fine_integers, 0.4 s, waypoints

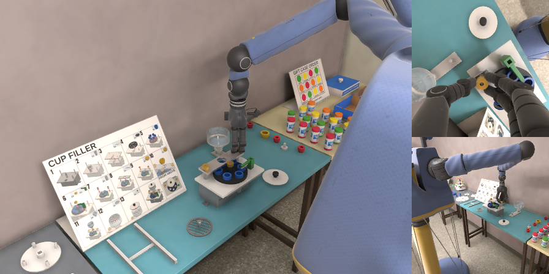R 686 -236 171, 0 0 -100, -77 64 0, 14, tips 0 -19 177, 15 17 177, -15 18 177. Base. Camera -128 696 961, 62 -59 -52, -69 -72 -1
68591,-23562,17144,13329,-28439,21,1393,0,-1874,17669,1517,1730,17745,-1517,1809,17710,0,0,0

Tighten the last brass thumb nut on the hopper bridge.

68331,-23453,17094,1639,-31352,-1,0,0,-605,17158,1517,917,17465,-1517,1141,17433,1,5,3
